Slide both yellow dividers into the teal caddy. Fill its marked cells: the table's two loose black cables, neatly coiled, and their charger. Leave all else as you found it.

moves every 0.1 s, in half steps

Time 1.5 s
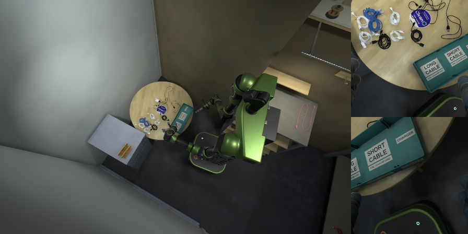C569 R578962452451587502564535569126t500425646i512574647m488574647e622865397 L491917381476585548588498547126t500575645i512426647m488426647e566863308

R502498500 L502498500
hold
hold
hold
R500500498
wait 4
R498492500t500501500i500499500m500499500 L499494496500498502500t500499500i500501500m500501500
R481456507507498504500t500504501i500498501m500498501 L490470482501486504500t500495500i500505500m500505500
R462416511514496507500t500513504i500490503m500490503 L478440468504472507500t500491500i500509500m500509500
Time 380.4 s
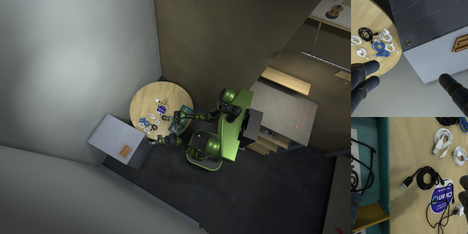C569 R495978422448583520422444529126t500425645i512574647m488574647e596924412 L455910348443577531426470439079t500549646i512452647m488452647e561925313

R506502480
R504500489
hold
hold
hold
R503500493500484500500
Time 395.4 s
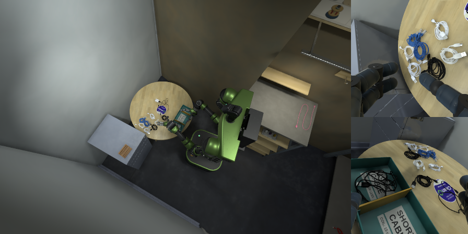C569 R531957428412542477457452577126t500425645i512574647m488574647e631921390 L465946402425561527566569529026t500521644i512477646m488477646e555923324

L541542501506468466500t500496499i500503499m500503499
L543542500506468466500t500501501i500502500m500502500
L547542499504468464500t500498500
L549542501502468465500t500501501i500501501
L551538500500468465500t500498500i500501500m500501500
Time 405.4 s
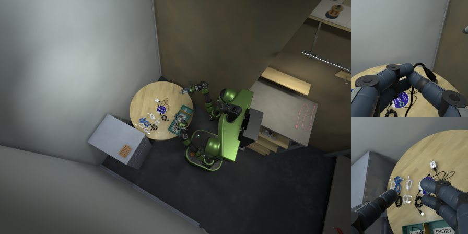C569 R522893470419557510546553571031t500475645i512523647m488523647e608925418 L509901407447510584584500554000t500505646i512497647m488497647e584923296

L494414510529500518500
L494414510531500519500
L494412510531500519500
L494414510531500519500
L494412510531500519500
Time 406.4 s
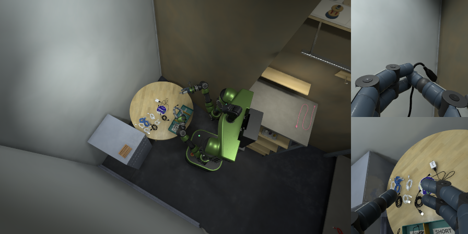C569 R522893470419557510546553571031t500475645i512524647m488524647e608925418 L505864412451460577584500553000t500505646i512497647m488497647e573925306

L497412507524500515500
L499410502519500512500
L500410500512500509500
L501410498510500506500
L501410498509500504500
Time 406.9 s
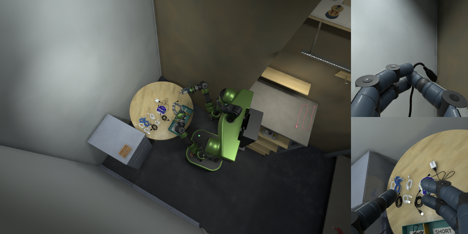C569 R522893470419557510546553571031t500475645i512524647m488524647e608925418 L505845413455446571584500554000t500505646i512497647m488497647e565925314

L501410498509500504500
L502410500510500506500
L502410500508500506500
L501410498508500506500
L501410498508500506500
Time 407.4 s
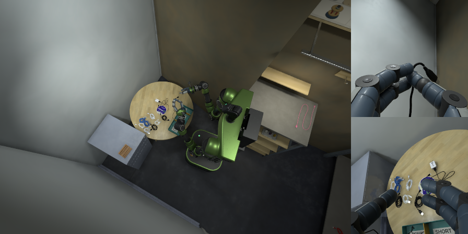C569 R522893470419557510546553571031t500475645i512524647m488524647e608925418 L505827413457441568584500553000t500505646i512497647m488497647e555923324

L501410498510500506500
L501410498510500506500
L501410498509500504500
L501410498509500504500
L503424497507500504500
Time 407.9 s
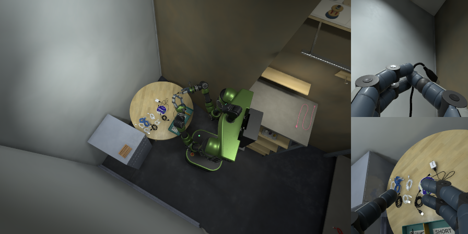C569 R522893470419557510546553571031t500475645i512524647m488524647e608925418 L505808413459435564585500553000t500505646i512497647m488497647e544918336

L503450497
hold
hold
hold
hold
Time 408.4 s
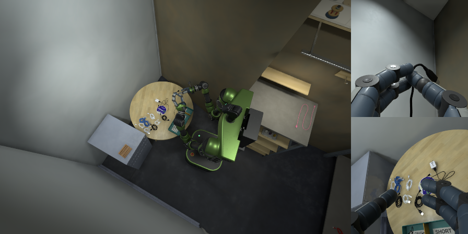C569 R522893470419557510546553571031t500475645i512524647m488524647e608925418 L505802413460433563584500554000t500505646i512497647m488497647e540915340

hold
hold
hold
L501500496
hold
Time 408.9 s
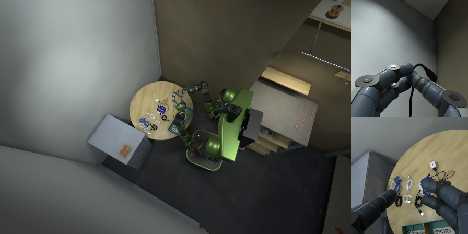C569 R522893470419557510546553571031t500475645i512524647m488524647e608925418 L505802413460433563584500554000t500505646i512497647m488497647e540915340

hold
hold
hold
hold
hold
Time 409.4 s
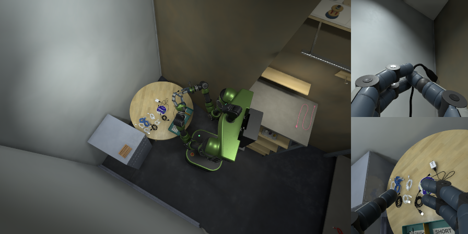C569 R522893470419557510546553571031t500475645i512524647m488524647e608925418 L505802413460433563584500554000t500505646i512497647m488497647e540915339

hold
hold
hold
hold
hold
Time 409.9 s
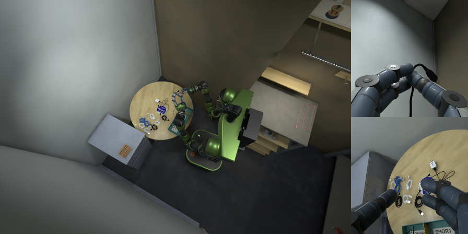C569 R522893470419557510546553571031t500475645i512524647m488524647e608925418 L505802413460433563584500554000t500505646i512497647m488497647e540915339

hold
hold
hold
hold
hold
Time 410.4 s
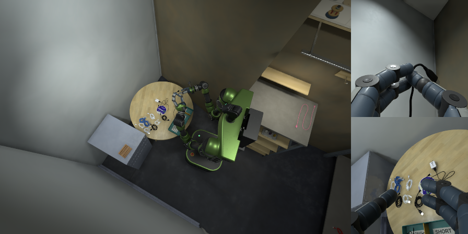C569 R522893470419557510546553571031t500475645i512524647m488524647e608925418 L505802413460433563584500554000t500505646i512497647m488497647e540915339

hold
hold
hold
hold
hold
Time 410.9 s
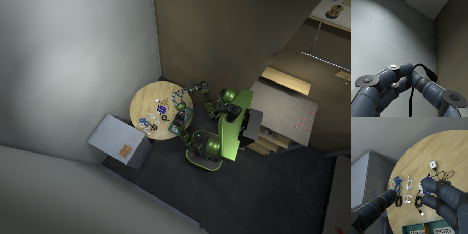C569 R522893470419557510546553571031t500475645i512524647m488524647e608925418 L505802413460433563584500554000t500505646i512497647m488497647e540915339

hold
hold
hold
hold
hold
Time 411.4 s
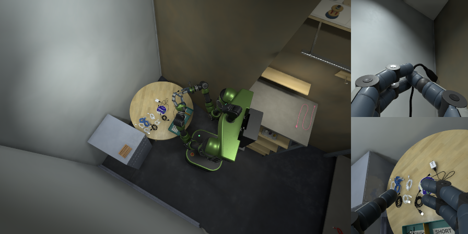C569 R522893470419557510546553571031t500475645i512524647m488524647e608925418 L505802413460433563584500554000t500505646i512497647m488497647e540915339

hold
hold
L501492498
L503462495
L505426495
